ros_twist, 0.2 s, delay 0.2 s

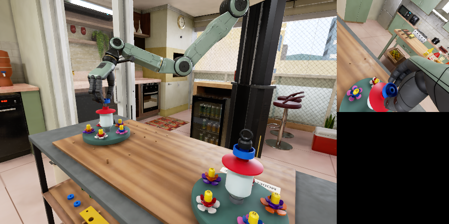R 746 31 200, 0 0 -100, 67 74 0, 37, tips 18 27 149, 31 83 150, 8 84 150, -13 51 67. Base. Camera 725 826 345, -33 -91 -26, -94 33 3

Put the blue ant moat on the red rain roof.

twist: {linear: {x: 0.006, y: -0.005, z: -0.005}, angular: {x: 0.00, y: 0.00, z: 0.00}}
gripper: {position: 0.022}
thumb: {thumb_x: 0.000, thumb_y: 0.000, thumb_z: 0.000}
index: {index_x: 0.000, index_y: 0.000, index_z: 0.000}
middle: {middle_x: 0.000, middle_y: 0.000, middle_z: 0.000}
ring: {ring_x: 0.000, ring_y: 0.000, ring_z: 0.000}
cmd_vel: {linear: {x: 0.000, y: 0.000}, angular: {z: 0.00}}
